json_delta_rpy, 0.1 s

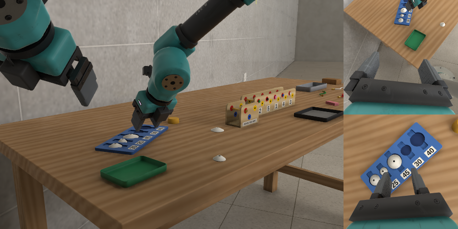R 782 21 59, 64 6 -77, 9 -100 -1, 48. L 506 299 219, 64 -42 -64, -68 -69 -24, 94. Camera 2 397 282, 84 -49 -23, -51 -86 -1

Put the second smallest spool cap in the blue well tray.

{"right": {"position": {"x": -19.6, "y": -8.3, "z": -0.4}, "rotation": {"roll": -0.5, "pitch": 1.3, "yaw": 0.0}}}
